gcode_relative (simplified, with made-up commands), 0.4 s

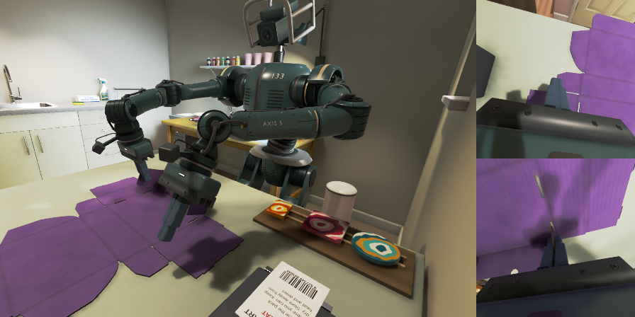R 558 -113 53, -22 1 -98, 0 -100 -1, 2. L 686 201 81, 55 -1 -84, -1 -100 0, 0. Base. Camera 864 506 342, -73 -60 -32, -65 76 4

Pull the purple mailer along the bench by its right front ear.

T1 G91 G1 X13.4 Y-0.5 Z-13.1 A0.2 B0.1 C-0.2 S26.0
T2 G91 G1 X8.0 Y10.2 Z-10.5 A-0.1 B-1.3 C0.4 S0.4
